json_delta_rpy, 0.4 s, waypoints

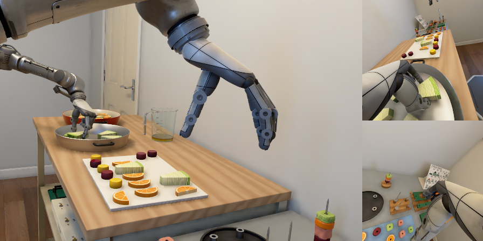R 502 -663 272, 0 0 -100, 71 -71 0, 104, tips 9 -10 133, 25 112 135, 7 113 135, -11 113 131. L 485 269 51, -22 -13 -97, -51 86 0, 24, tips 14 -23 134, 17 -77 135, 7 -48 67, -11 -47 60. Base. Camera 187 -1065 385, 49 85 -19, 87 -49 7

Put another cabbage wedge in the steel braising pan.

{"right": {"position": {"x": 0.7, "y": -0.4, "z": -0.3}}, "left": {"position": {"x": 0.6, "y": 0.2, "z": -25.3}, "rotation": {"roll": -0.2, "pitch": 0.1, "yaw": -0.6}, "grip": 0.08, "thumb": {"thumb_x": -1.0, "thumb_y": -6.0, "thumb_z": -1.0}, "index": {"index_x": 0.0, "index_y": 5.0, "index_z": -1.0}, "middle": {"middle_x": 0.0, "middle_y": 0.2, "middle_z": 0.8}, "ring": {"ring_x": 0.0, "ring_y": -0.1, "ring_z": 0.0}}, "base": {"forward": 0.5, "left": -0.2, "turn_left": 0.0}}
